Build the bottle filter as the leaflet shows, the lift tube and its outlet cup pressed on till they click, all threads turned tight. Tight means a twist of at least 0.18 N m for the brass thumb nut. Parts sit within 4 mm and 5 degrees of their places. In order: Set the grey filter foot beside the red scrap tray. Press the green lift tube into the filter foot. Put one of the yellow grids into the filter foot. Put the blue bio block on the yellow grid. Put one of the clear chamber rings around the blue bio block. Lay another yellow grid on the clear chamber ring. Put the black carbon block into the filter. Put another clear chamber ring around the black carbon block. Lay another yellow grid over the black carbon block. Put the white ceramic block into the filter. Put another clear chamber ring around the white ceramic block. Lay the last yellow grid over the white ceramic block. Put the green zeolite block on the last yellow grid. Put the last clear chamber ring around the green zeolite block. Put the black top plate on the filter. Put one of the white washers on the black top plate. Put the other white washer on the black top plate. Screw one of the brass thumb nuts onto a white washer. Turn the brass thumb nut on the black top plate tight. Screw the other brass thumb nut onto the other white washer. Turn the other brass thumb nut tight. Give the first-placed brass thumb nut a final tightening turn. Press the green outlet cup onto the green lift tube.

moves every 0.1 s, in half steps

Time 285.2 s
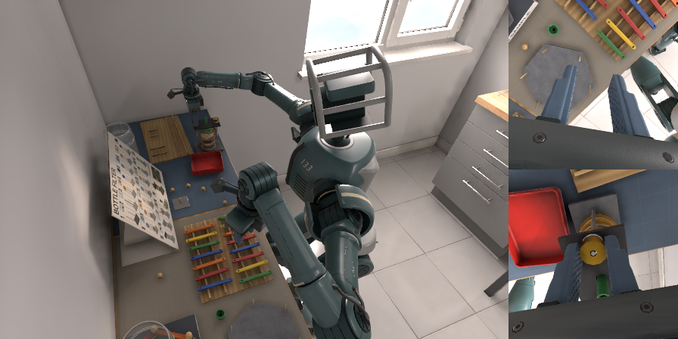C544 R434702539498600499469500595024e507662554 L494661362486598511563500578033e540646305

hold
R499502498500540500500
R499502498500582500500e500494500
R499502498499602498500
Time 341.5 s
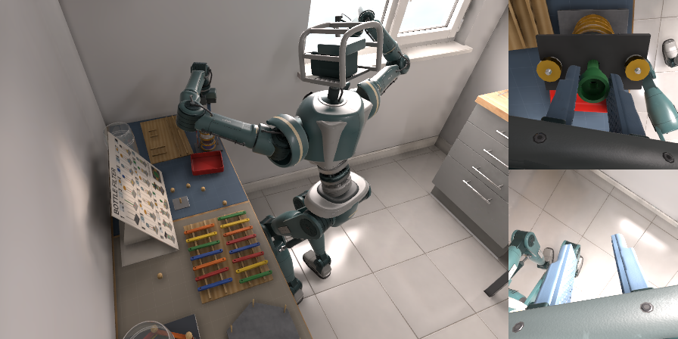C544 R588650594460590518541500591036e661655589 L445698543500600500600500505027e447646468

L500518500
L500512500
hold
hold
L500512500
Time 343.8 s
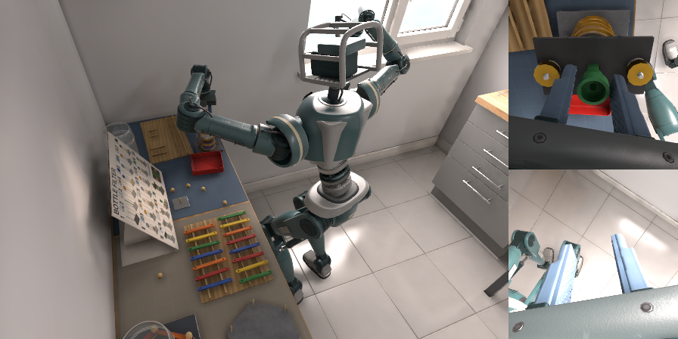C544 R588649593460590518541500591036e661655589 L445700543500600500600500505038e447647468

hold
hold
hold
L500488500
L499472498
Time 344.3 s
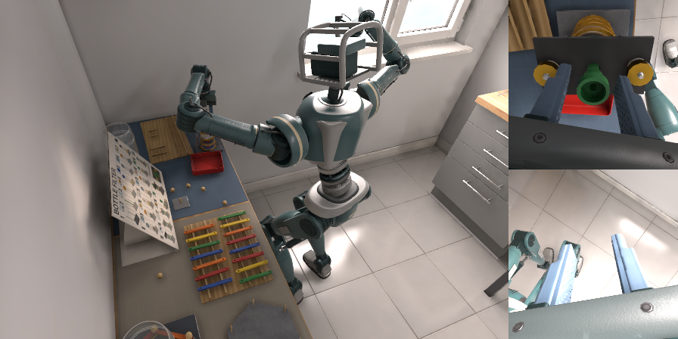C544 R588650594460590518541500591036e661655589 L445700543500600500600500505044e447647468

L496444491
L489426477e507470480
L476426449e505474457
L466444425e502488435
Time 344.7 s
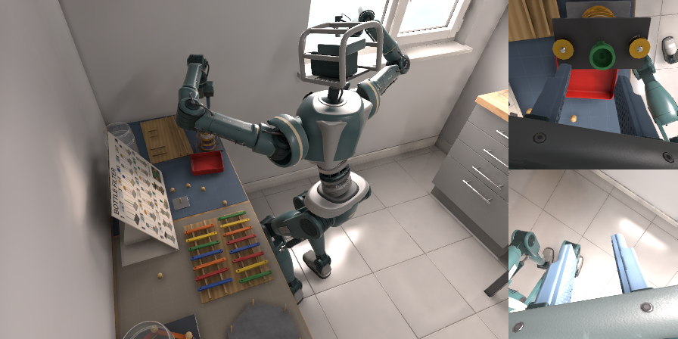C544 R588650594460590518541500591036e661655589 L443686538500600500600500505044e448642464

L459466406
L458484403
L459494406
L463498416
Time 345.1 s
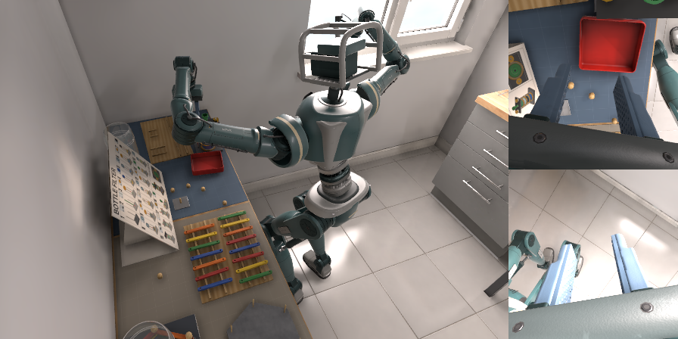C544 R588650593460590518541500591036e661655589 L434681518500600501600500505044e448645447

L473500437
L483502462
L491500482
hold
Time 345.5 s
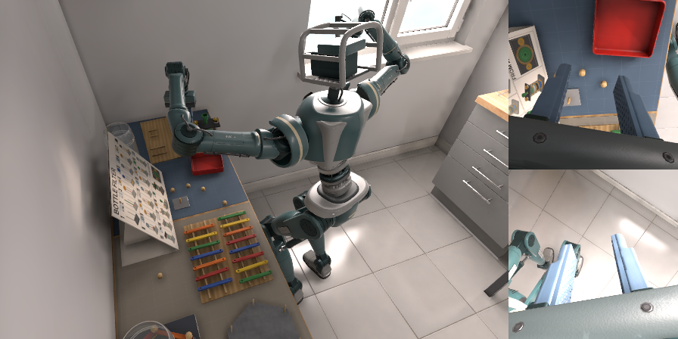C544 R588650593460590518541500591036e661655589 L430682508500600500600500505044e449648439

L500500500
hold
hold
hold
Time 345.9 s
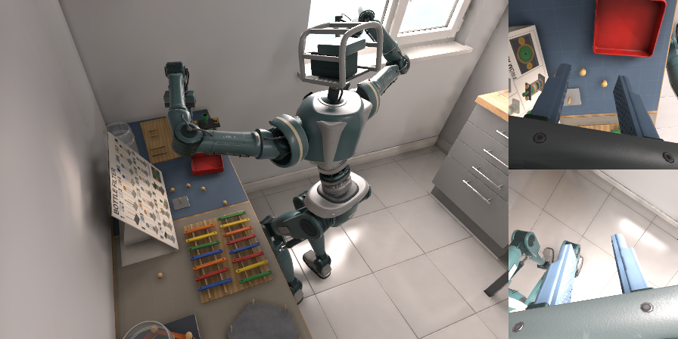C544 R588650593460590518541500591036e661655589 L430682508500600500600500505044e449648439

hold
hold
hold
hold
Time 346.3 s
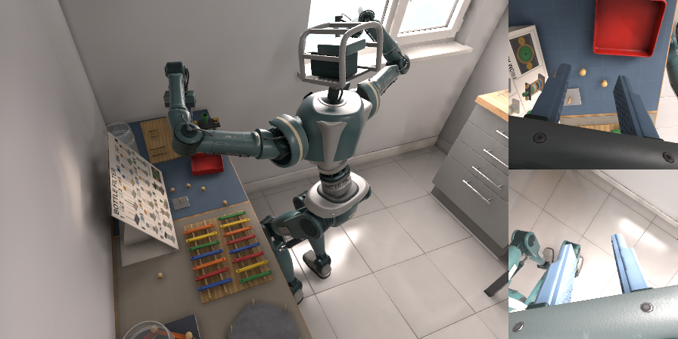C544 R588650593460590518541500591036e661655589 L430682508500600500600500505044e449648439

done
